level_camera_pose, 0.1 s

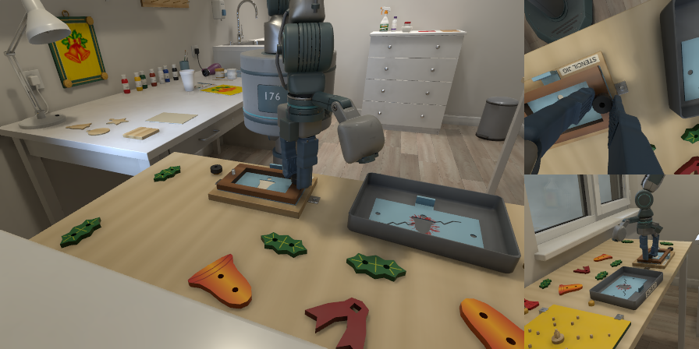R 72 293 524, 0 100 1, 50 1 -86, 28. Base. Camera 340, -2 47 89, 100 3 0
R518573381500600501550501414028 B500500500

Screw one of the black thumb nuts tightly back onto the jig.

R516573380500600501503501400025
